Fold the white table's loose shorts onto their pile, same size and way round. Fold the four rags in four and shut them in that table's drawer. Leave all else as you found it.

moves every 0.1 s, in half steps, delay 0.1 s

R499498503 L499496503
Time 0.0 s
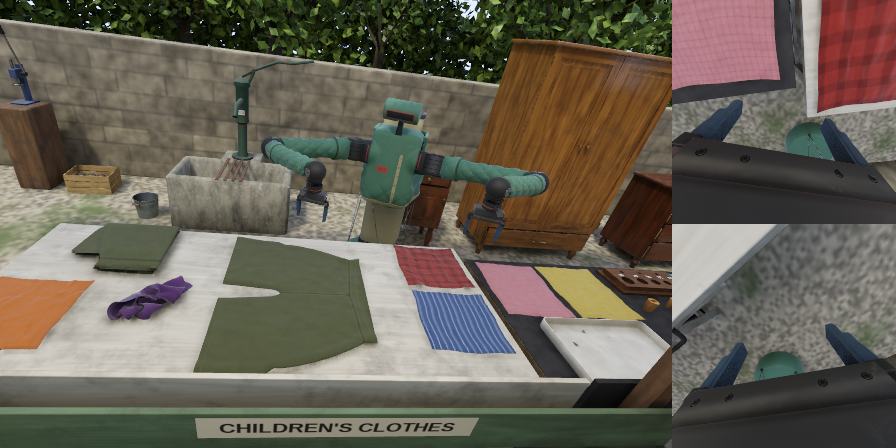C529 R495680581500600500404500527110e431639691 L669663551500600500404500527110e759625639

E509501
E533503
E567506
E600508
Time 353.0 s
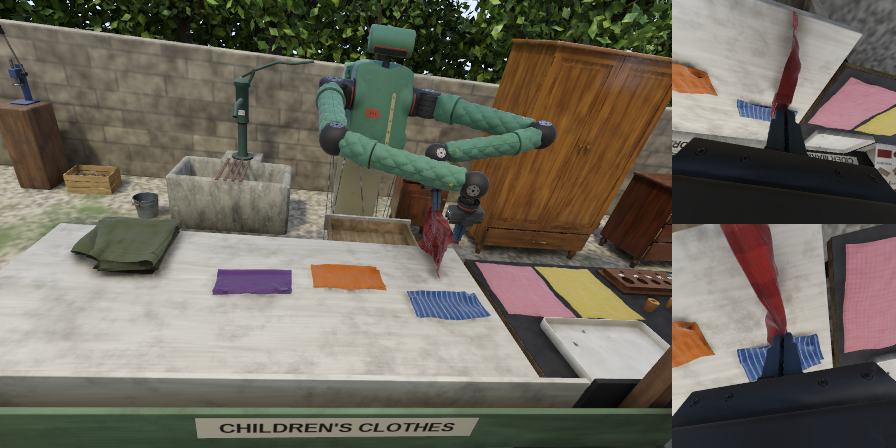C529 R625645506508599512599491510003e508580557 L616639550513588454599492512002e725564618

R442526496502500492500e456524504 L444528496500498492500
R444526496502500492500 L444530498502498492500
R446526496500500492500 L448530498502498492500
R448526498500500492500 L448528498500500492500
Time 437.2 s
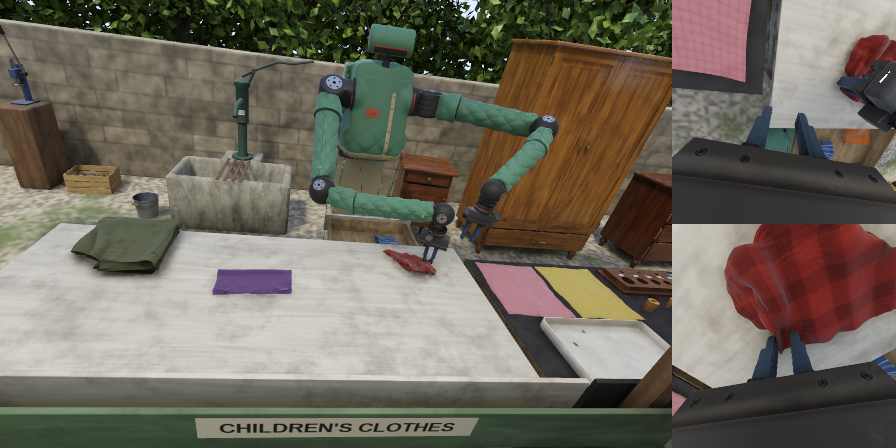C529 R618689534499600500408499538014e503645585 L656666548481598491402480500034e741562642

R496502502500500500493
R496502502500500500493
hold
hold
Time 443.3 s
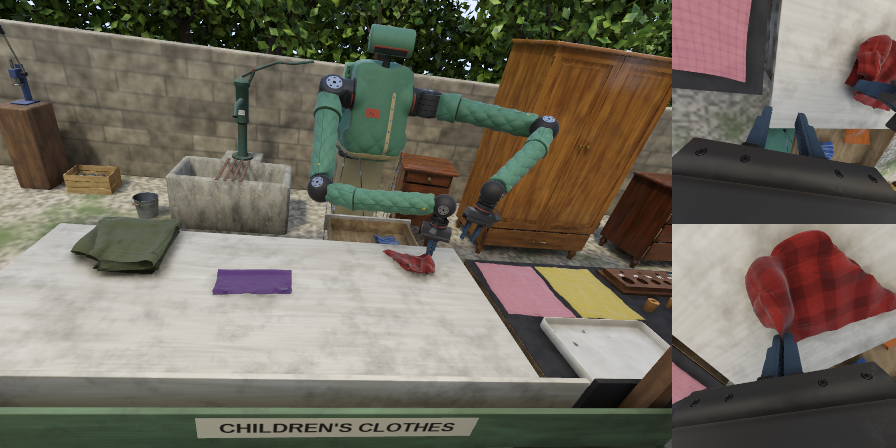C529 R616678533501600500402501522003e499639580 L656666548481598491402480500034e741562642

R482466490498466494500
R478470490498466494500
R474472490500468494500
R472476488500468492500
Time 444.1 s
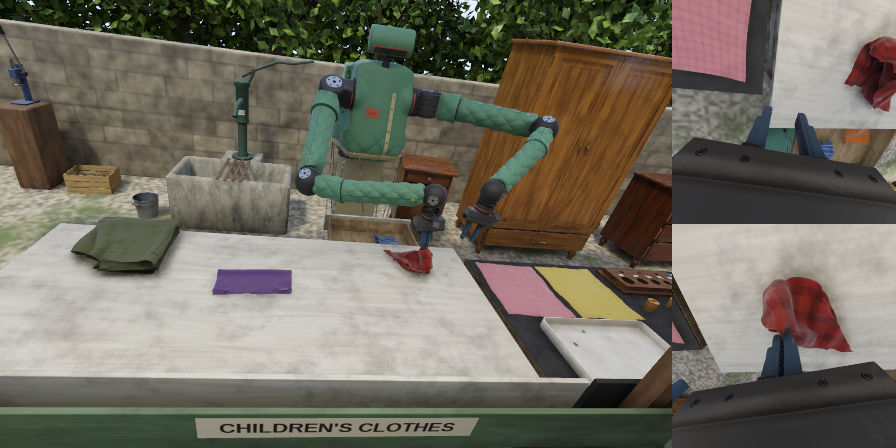C529 R607668528510600500403510476003e486633577 L656666548481598491402480500034e742562642

R496498500500496500500
R500498502
hold
hold
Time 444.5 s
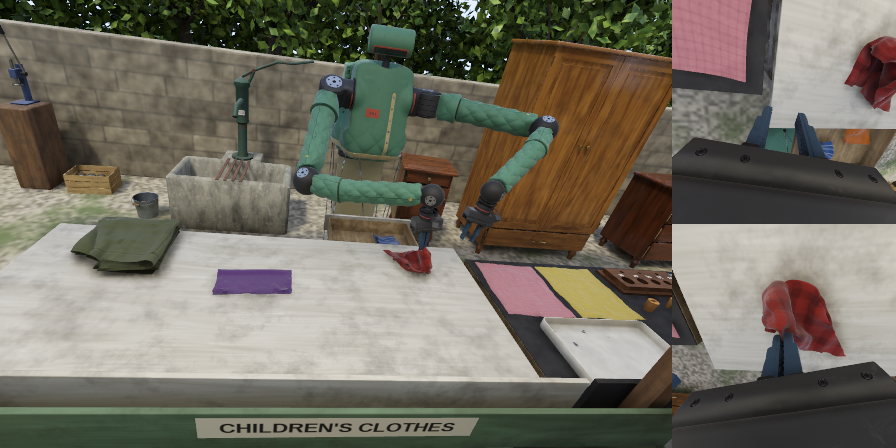C529 R606668527510600501404510473003e486632577 L656666548480598491402480500034e742562642

R496496494500492498500 L490496498
R494494484502484496500 L484496494498500498500
R492494474504476496500 L478498490498502496500
R492494470504472496500 L474500488498504496500
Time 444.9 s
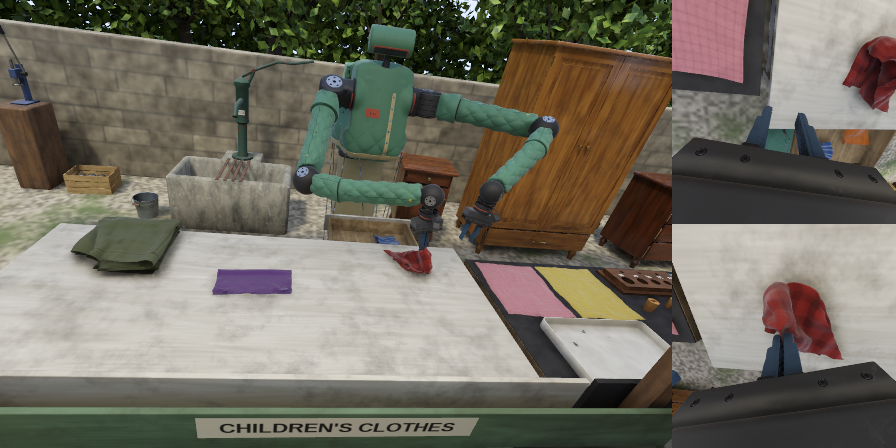C529 R606668525511599502406511467003e485632576 L654666547481598491402481500034e741562641

R494494468504470494500 L470502488498502496500
R494496468504470494500 L468502488498502496500
R494496470504470496500 L466502488498502494500e474500456
R496494470504470496500 L464502486498504494500e470500452
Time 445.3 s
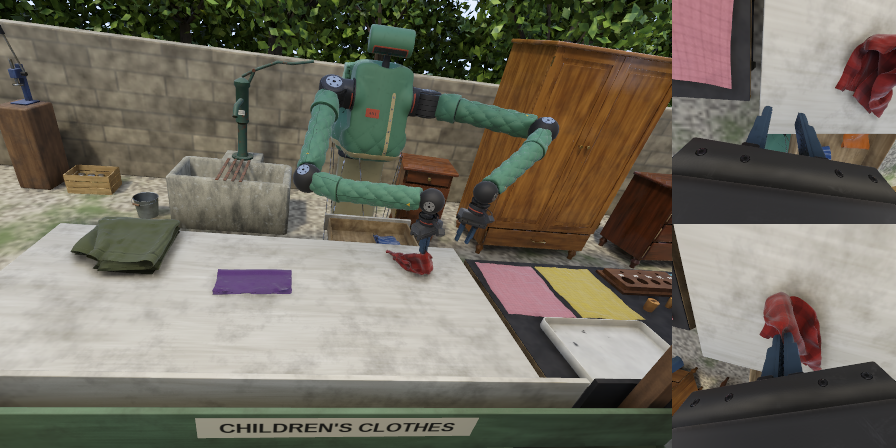C529 R605668517513599509417516446003e487627574 L648667544484598490401484502034e736562633

R496494470504470494500 L464502486498504496500e470502454
R496498472504470494500e528480486 L462504486498502496500
R496498472502474494500 L460506484498502494500
R496496472500476494500 L456508484498506492500
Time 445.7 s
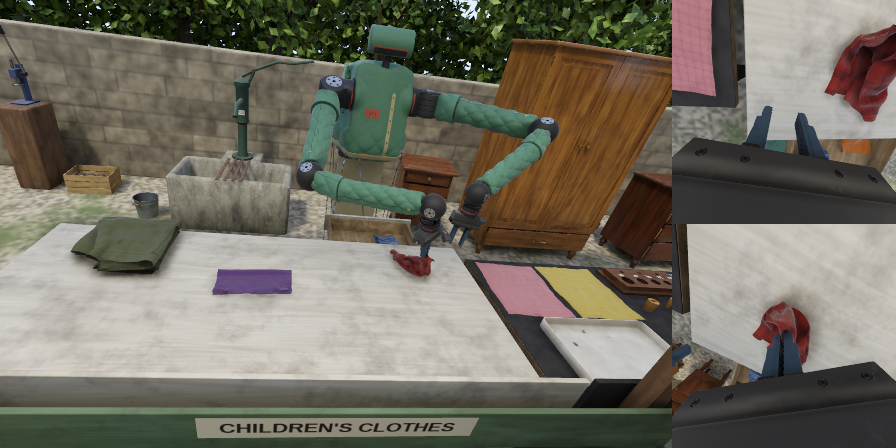C529 R604668511514598515430521432003e489624572 L641669541487599489401487504034e732562627

R496500474502478492500 L454512486500506490500
R496500474502478492500 L454514484500506490500
R498500474502478494500 L452520484500506492500
R498502474502478494500 L448522484500506492500
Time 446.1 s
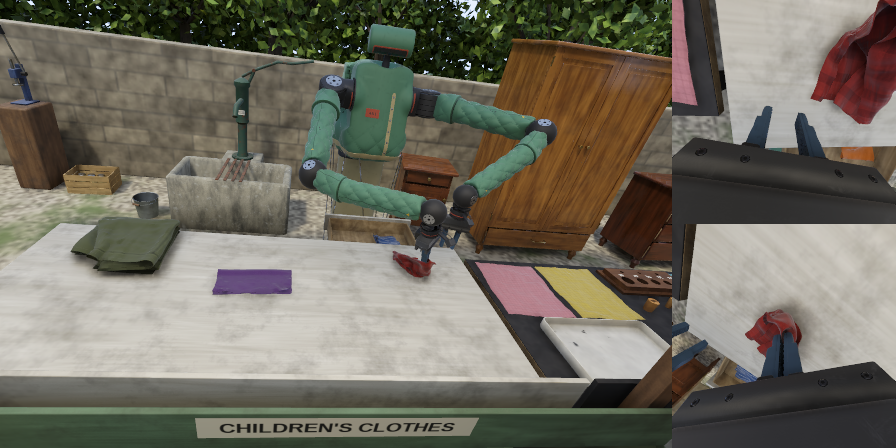C529 R604669504517597520446526420003e494621570 L631672536494599489401495509034e722563613

R498502474502478492500 L448524482500504490500e440512438
R498502476502480492500e540486492 L446524484500504490500
R498502480502482494500 L454520486500504492500
R498498488500486496500 L466510490500504496500
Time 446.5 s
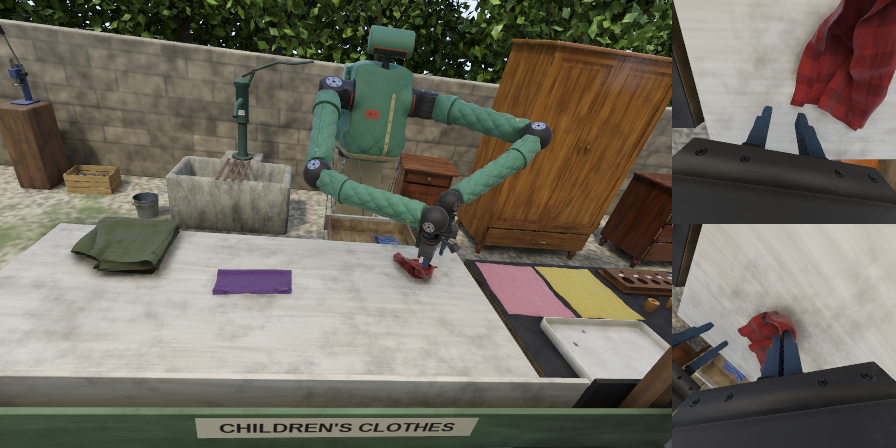C529 R604670499518595524459529414003e497619569 L621678533499599490401500512034e712564604

R498502498500494498500 L484506498500502498500
L494498502
hold
R498496502 L498498502
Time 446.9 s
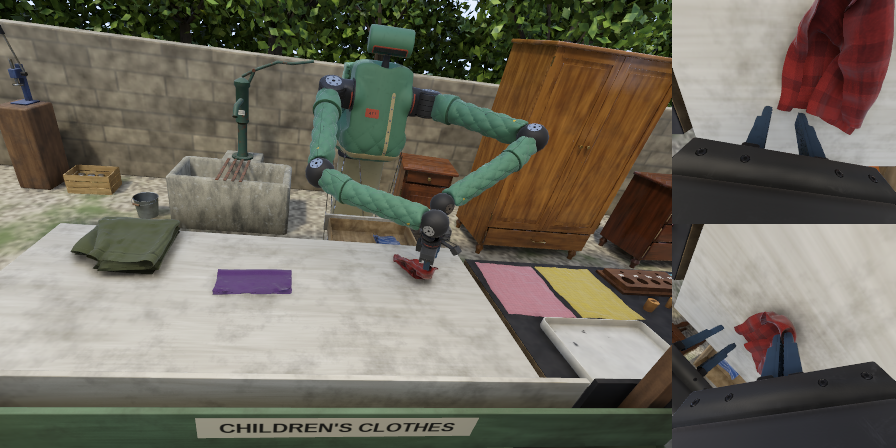C529 R604670497518595525465530411003e499618568 L617680531501599490401503514034e708565600

hold
hold
L494504498502498500500
L490510494504496500500
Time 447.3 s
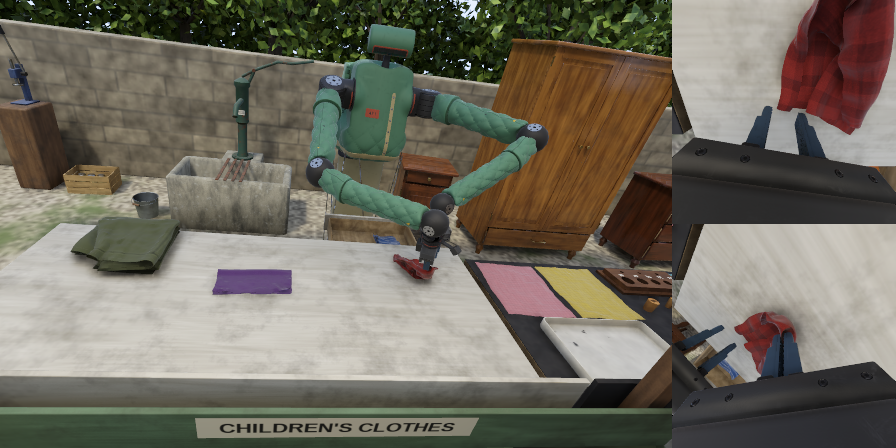C529 R604670497518595525465530412003e499618568 L617680531501599490401502514034e708565600

L490518494506494500500
L492524494506492502500
L494528498
L496528502502498500500
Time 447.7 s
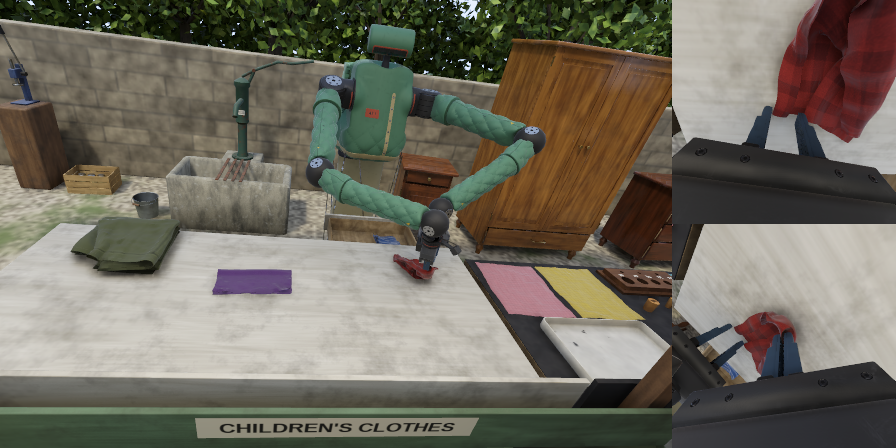C529 R604670497518595525465530412003e499618568 L615684529501600494400501510034e705569598

L498522504
L498514502
hold
hold
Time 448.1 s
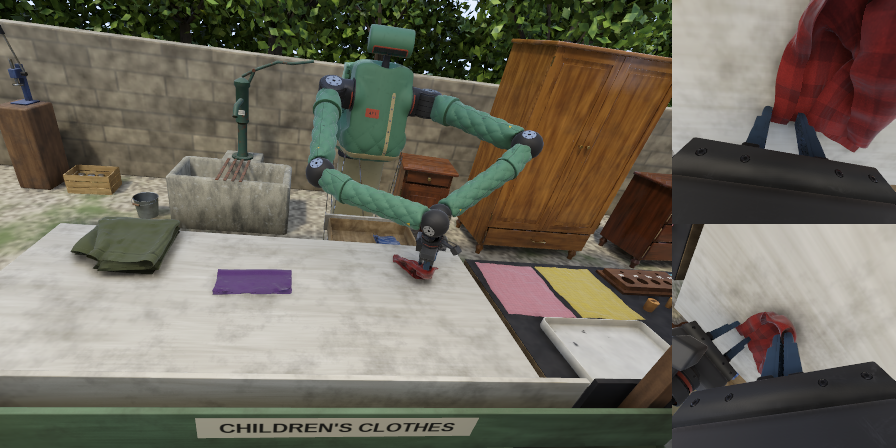C529 R604670497518595525465530412003e499618568 L615689529501600495400501509033e704572597

L500506502
hold
L500506502500500500490
L498504502500500500490
L498504502500500500490
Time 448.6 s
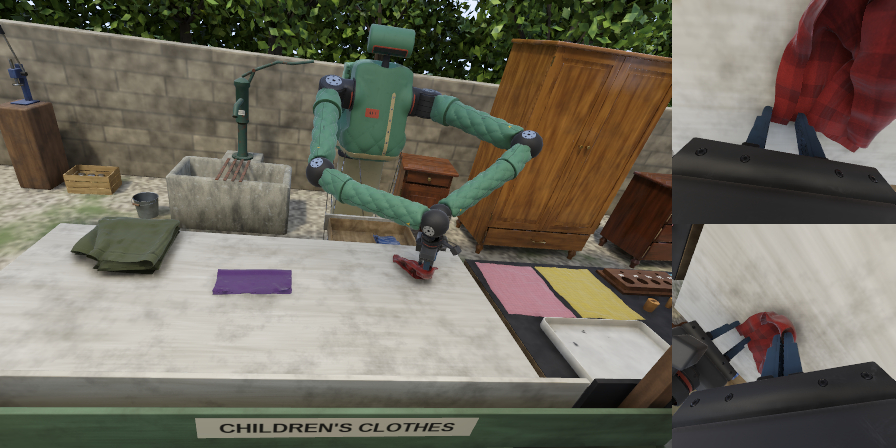C529 R604670497518595525465530412003e499618568 L615689529500600495400501509033e704572597

hold
L500504504498500500496
L498504504
hold
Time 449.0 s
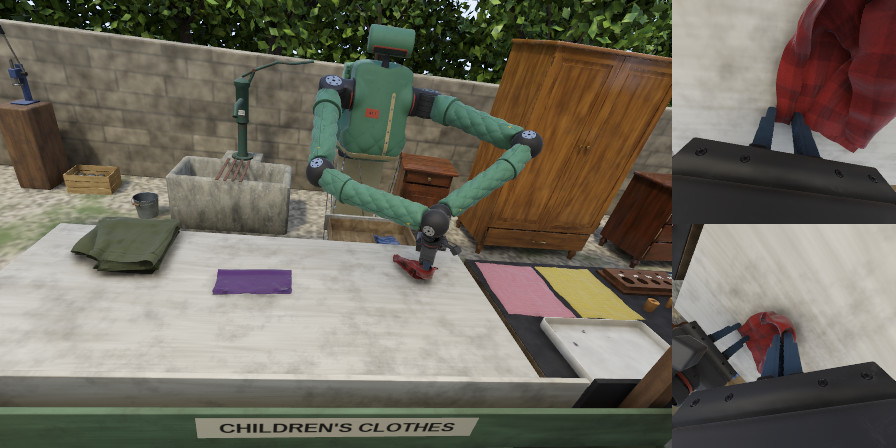C529 R604670497518595525465530412003e499618568 L614689529500600494400501509021e704572597

hold
L498504504500500500492
hold
L498502504500500500493
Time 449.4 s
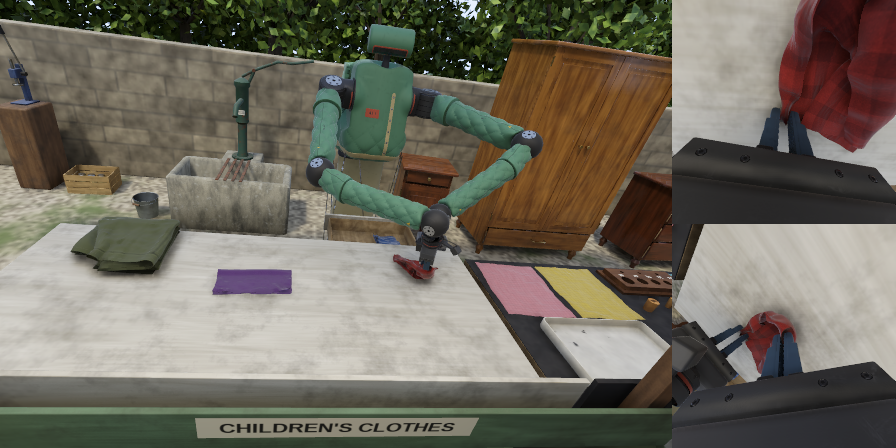C529 R604670497518595525465530412003e499618568 L614689529501600494400501509013e704572597

L498502504500500500493
L498502502500500500495
hold
hold
hold
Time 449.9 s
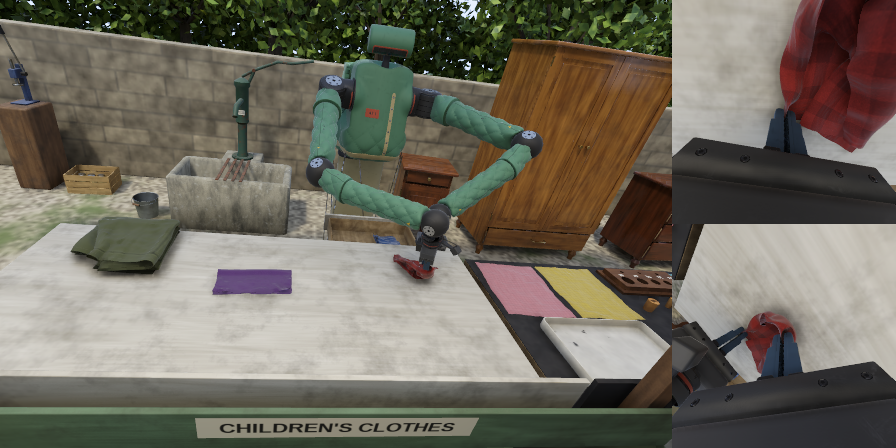C529 R604670497518595525465530412003e499618568 L614689529500600495400501509003e704572597

hold
hold
hold
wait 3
R494486502498496498500 L502486502500506500500
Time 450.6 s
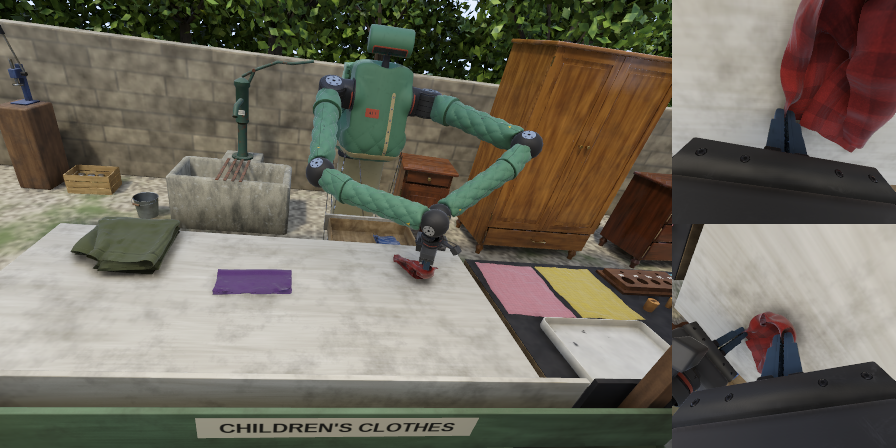C529 R604670497518595525465530412003e499618568 L614689529500600495400501509003e704572597

R488476502496494498500 L504466500500512502500e504488502
R484466500494492498500 L506448496500514506500e512482508
R480460500494490496500 L506438494500518506500e514482510
R478458502494490496500 L506440492498524504500e508486506
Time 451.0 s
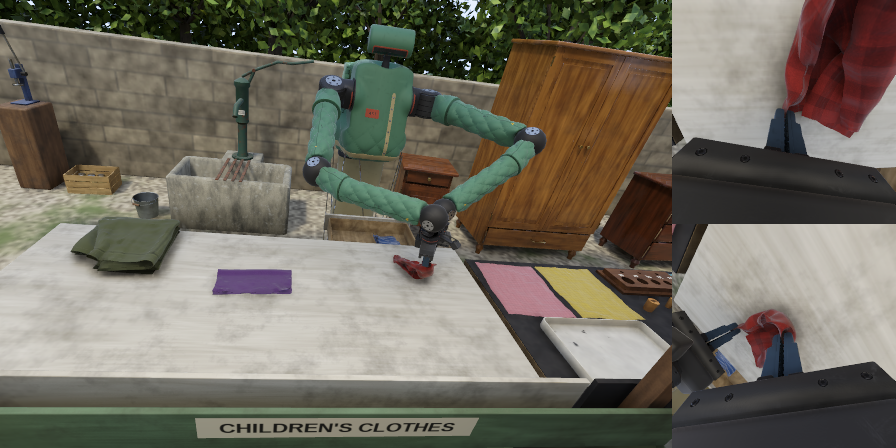C529 R601664496518596523470528409003e494616567 L616680528496600495402497520003e708567600

R478460502492488498500 L506442488498530502500e508484506
R476460500492488500500 L508444486498532502500e504482502
R476462500494488500500e494484494 L508450486498530502500e500486500
R474460500494488498500e490480496 L508448480498532502500
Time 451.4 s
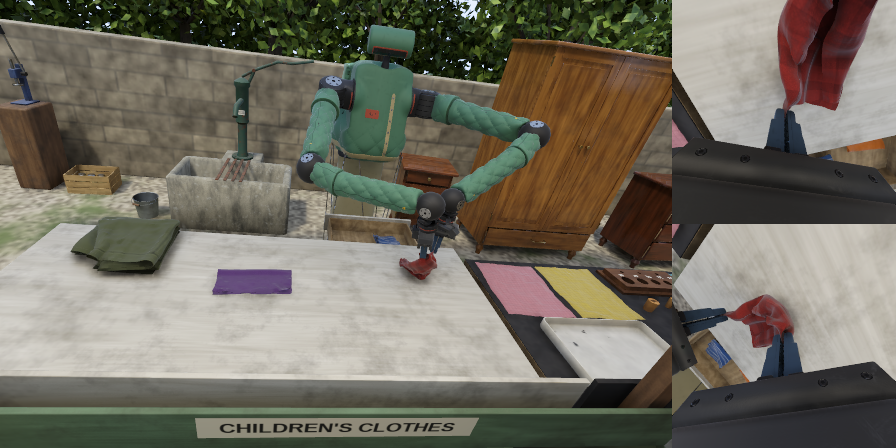C529 R596657496517597519478523405003e488614566 L618669525493600494409496541003e711562602

R474456502492488498500 L508446480498532502500
R474466504492490500500 L508452482498530502500
R472460502492488500500 L508448478498532500500
R474462502494488498500 L508452478498532500500
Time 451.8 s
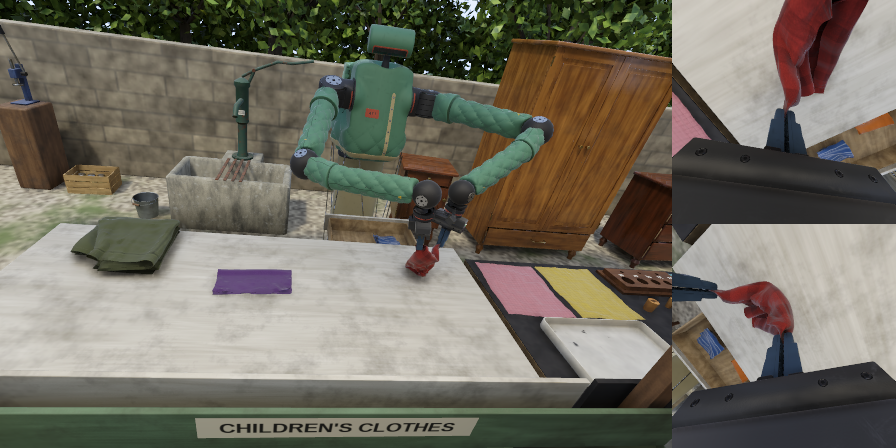C529 R592649496517597515486517403003e484610566 L620659520490599495420496559003e712558604

R474464502494488498500 L506452478498532502500e490492492
R474464504494490500500e490484496 L506452480498530502500
R476462504494490500500 L506450480496530500500
R478460504492490500500 L506450480496532500500
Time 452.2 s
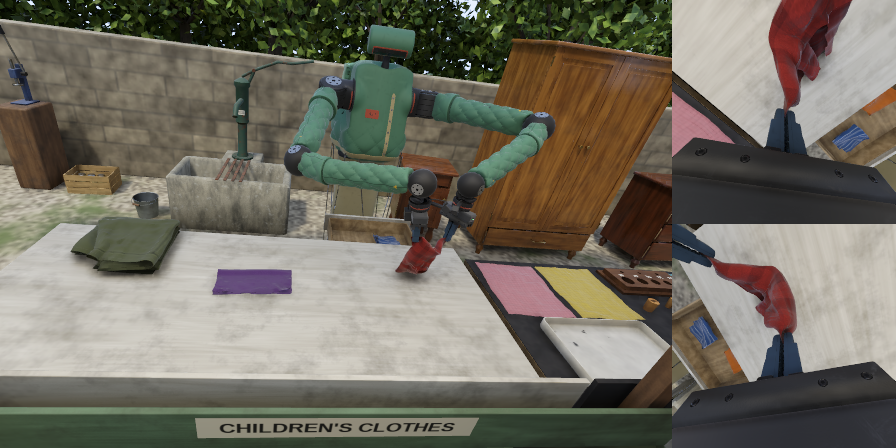C529 R586642496516598512494513401003e478607566 L622649515488599496436496577003e712554604

R476468504492490500500 L506452480498532500500
R478466504494492500500 L506450478498530500500
R476466504494492500500 L504452478498530500500
R478466504492492500500 L504454478498532500500
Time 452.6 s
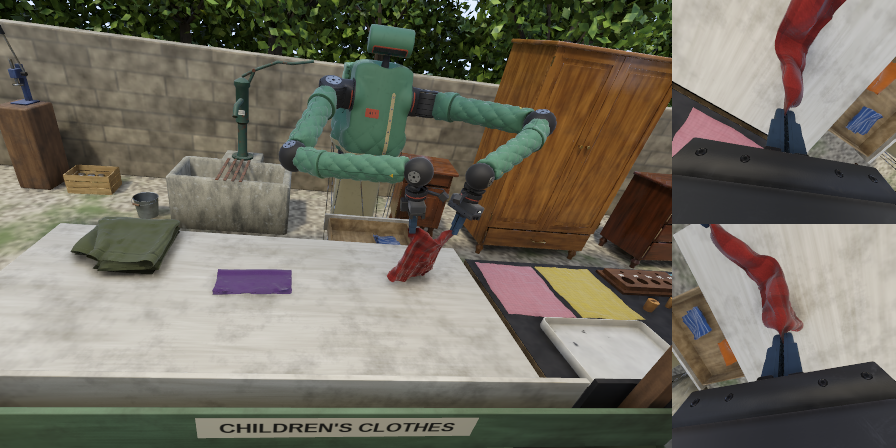C529 R582635497515599508501508400003e472604566 L623639510487599497456497590003e712552604

R478464504492492500500 L504452478496532500500
R478464506494490500500 L504452478496532500500e478496480
R478466506494490500500 L504452478498530500500e476490480
R482474506494492500500 L502462482498524498500e476496480
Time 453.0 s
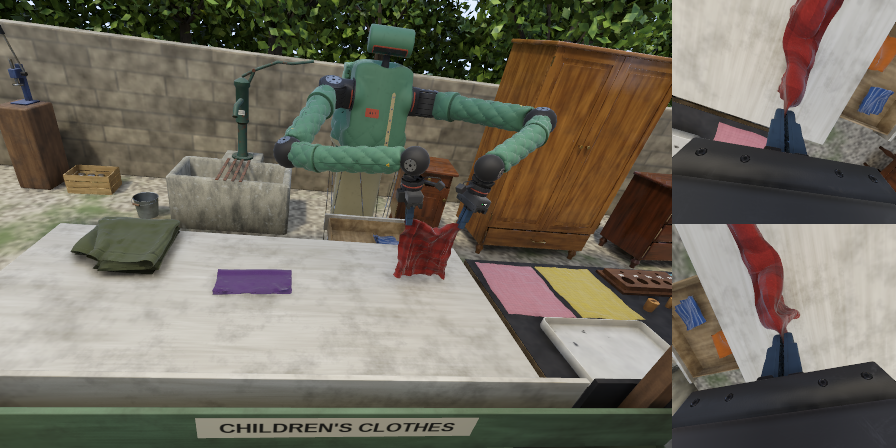C529 R577627497515599503508502400003e466599566 L625628504486599498481499598003e711548603

R488482504 L500472488498518498500
R492488502498498500500 L500484494498510500500
hold
hold
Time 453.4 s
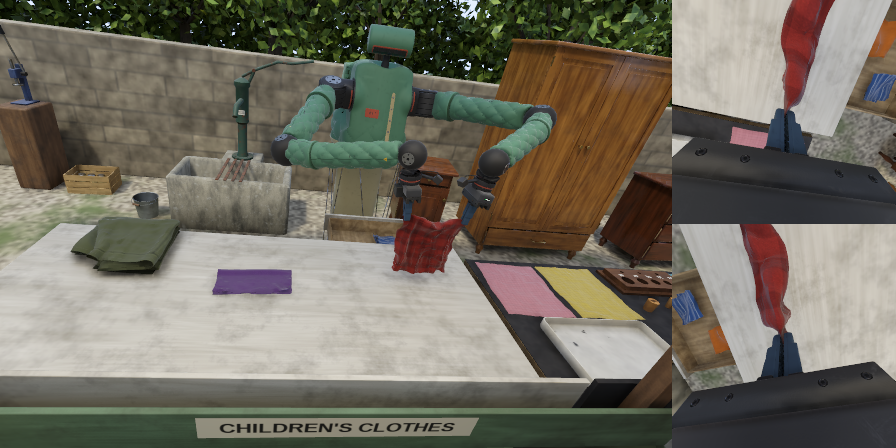C529 R575625497515599501510500401003e465599566 L625625502486599498490500599003e710547603

hold
hold
hold
hold
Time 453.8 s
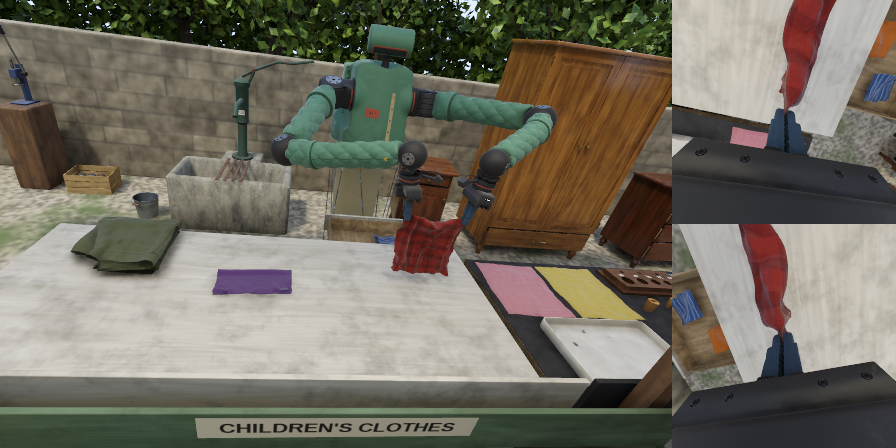C529 R575625498514599501510500401003e465599566 L625625502486599498490500599003e710547603

R498496502
hold
hold
hold
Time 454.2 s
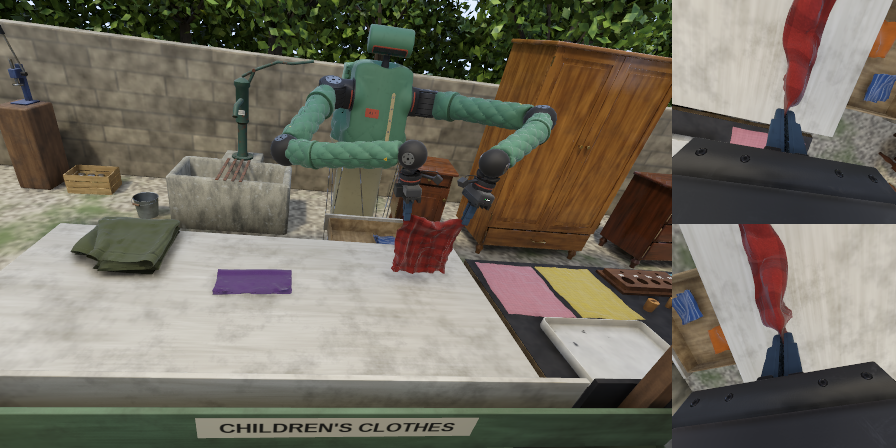C529 R575625497514599501510500401003e465599566 L625625502486599498489500599003e710547603

hold
hold
hold
hold
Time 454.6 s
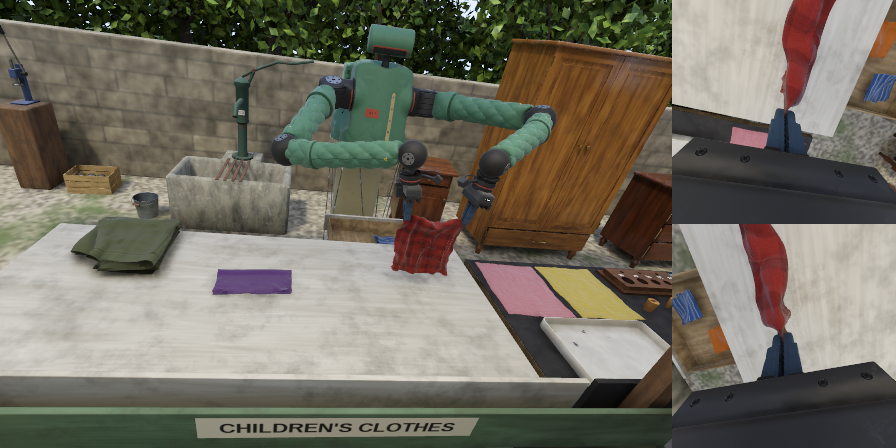C529 R575625497515599501510500401003e465599566 L625625502486599498489500599003e710547603

hold
hold
hold
R498498498 L498496498
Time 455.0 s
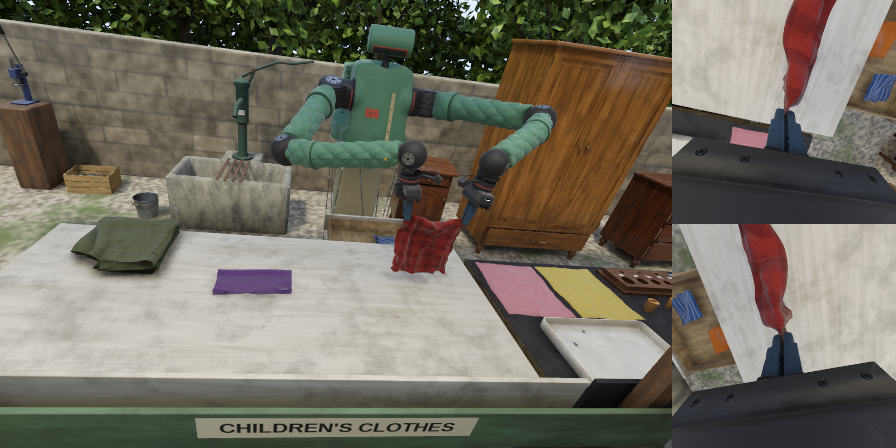C529 R575625497515599501510500401003e465599566 L625625502486599498489500599003e710547603

R498500474 L502498476
R498504448 L508500452
R500514434 L510506438e450518458
R500522434498500500500 L510510438
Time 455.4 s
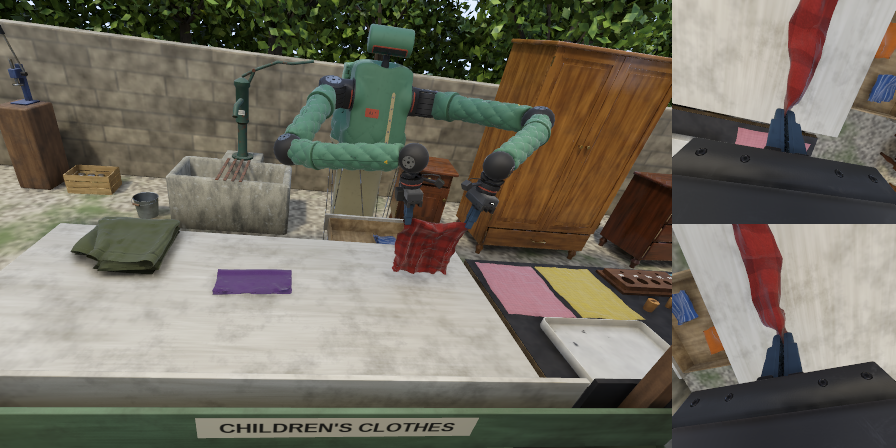C529 R576626488515599502510500401003e470597564 L627626493486599499490500599003e705549598

R498528452496500500500 L506514458
R498532480494500500500e522506498 L502520484494502498500
R496542510488500500500 L498534512488502498500
R494550532484500498500 L494546532484500498500
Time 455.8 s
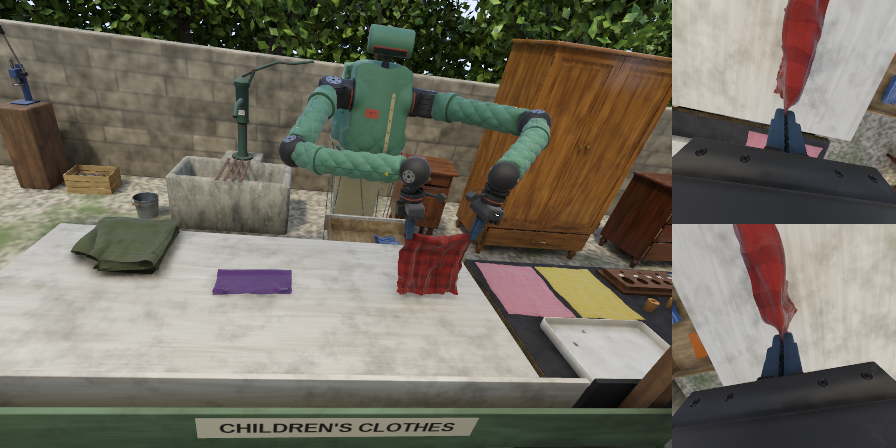C529 R576635481514599497510496401003e471599564 L628632488487599495490504599003e703551597

R494558546482500496500 L494558544482500498500
R492560548482500496500 L494562550482500498500e522530516
R494556550482500498500 L494558550482500498500e520522516
R494552550482500498500 L492550550480500498500
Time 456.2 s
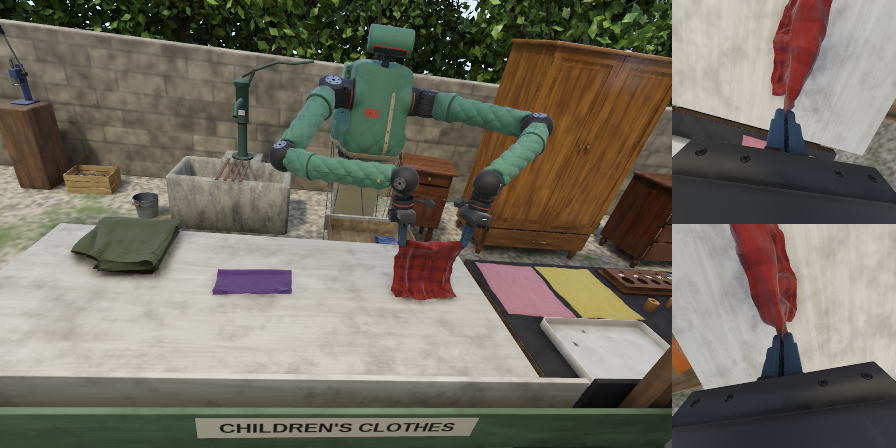C529 R575646490516598486510484402003e463606569 L628644496488598483490516598003e709555602

R492550554480498498500 L492548554480500498500
R492544556480498498500 L492544556480500498500
R492542558482500498500 L492542556482500498500
R494540556482500498500 L494542556482500498500
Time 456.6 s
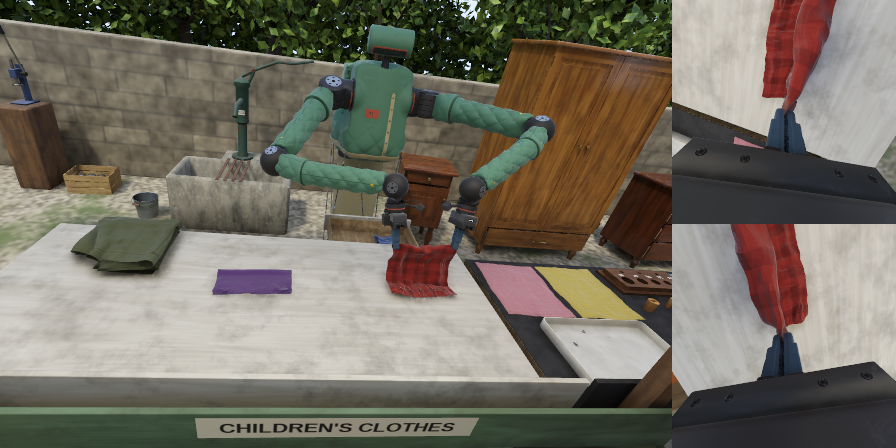C529 R573657502517594472510470405003e453615576 L626654507490594469490530595003e717558608

R492538556480500498500e472528530 L492544558480500498500e516532516
R492534556480500498500e474526528 L492542556480500498500e514534516
R492532558480500496500 L492544558480500498500e514544518
R494532558482500496500 L494542558480500498500e514550520
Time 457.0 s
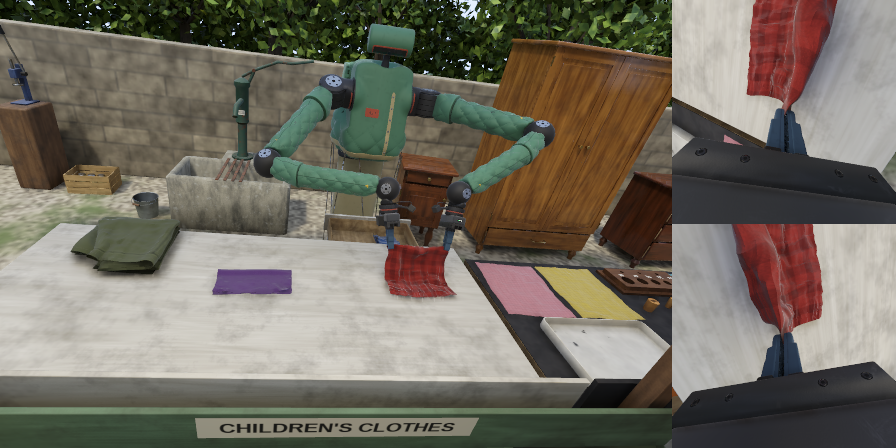C529 R572667515519588456509454412003e444622585 L625666521491588454491546589003e723566616

R492532558480500498500 L492540560480500498500e516548522
R492536558480500498500 L492540558482500498500
R492534558480500498500 L492538558482500498500
R492538560482500498500 L492538558480500498500
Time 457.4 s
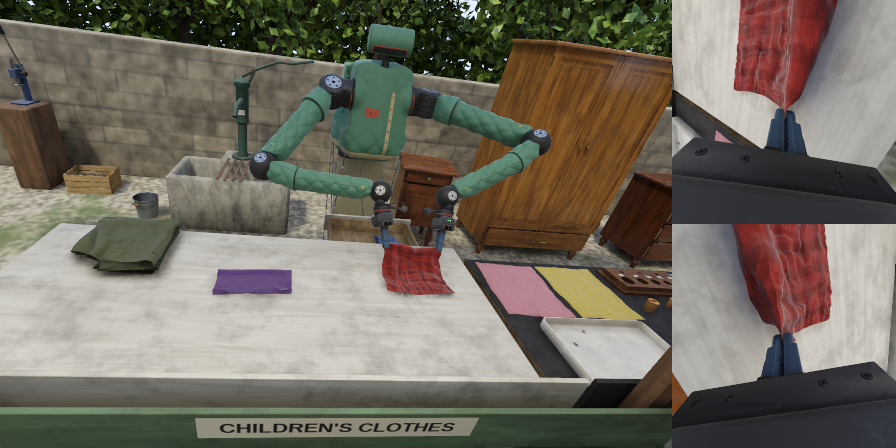C529 R571674528520580444508442419003e438630592 L623675534492581442492558581003e728577622

R492540562484500498500 L492540560482500498500
R492538558486500498500 L492538558486500498500e504548518
R494532546490500500500 L494530548490500498500e500534510
R494522532494500500500 L494520534494500500500
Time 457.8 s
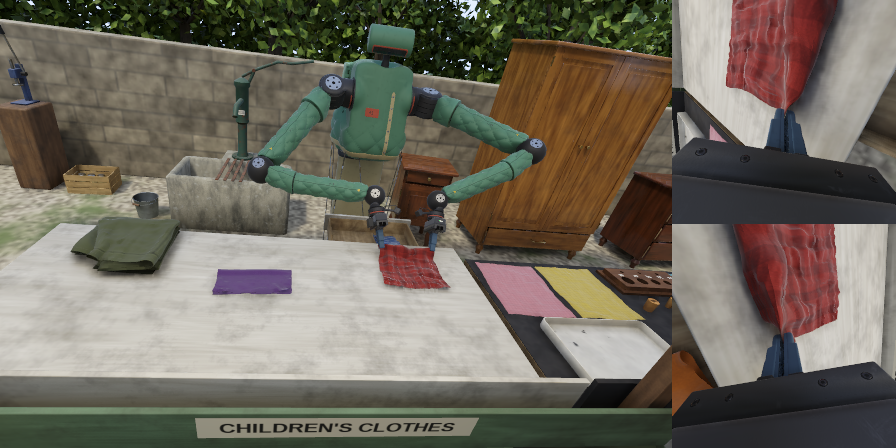C529 R570682539521575437507434425003e435636599 L622682545493575434492566575003e730585627

R496510518 L496510518
L498502506
hold
hold
